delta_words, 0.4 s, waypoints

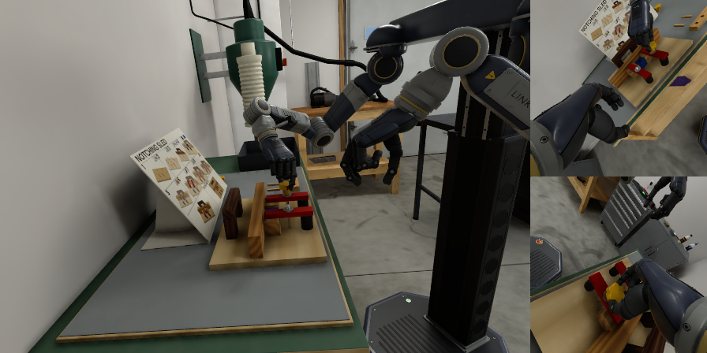R 30 294 751, 0 100 -6, 47 -5 -88, 20, tips 14 22 124, 15 70 125, 6 45 63, -10 43 56, -22 41 51. L 187 202 503, 0 100 0, 94 0 -34, 38, tips 15 -20 124, 24 -73 125, 7 -73 125, -10 -40 66, -21 -39 60. Base. Camera 417, -4 33 94, 99 11 0

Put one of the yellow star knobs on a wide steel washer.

R right 1 away 1 cw 34 close 16t503518496i502482495m500500500r500500500l501500500 L right 1 away 1 open 1t500500500i500500500r500500500l501500499 B500500500
